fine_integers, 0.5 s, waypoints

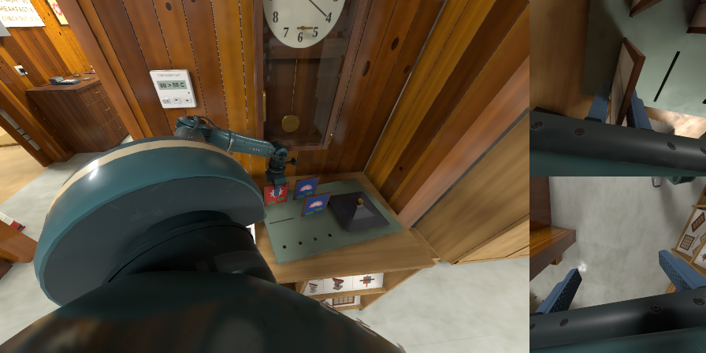R 229 -542 1136, 0 0 -100, 0 100 0, 110. L 395 515 850, 0 0 -100, -28 -96 0, 22. Base. Head 59 41. Camera 73 72 1415, 39 64 -66, 86 -52 0
22928,-54162,113646,3,-31414,-1,11000,39479,51475,84953,-31091,4416,80,2222,0,0,0,10283,7216

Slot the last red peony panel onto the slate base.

22919,-54174,113661,5,-31415,-5,11000,39473,51487,84897,-31048,4417,46,22,6,-4,0,10257,7211
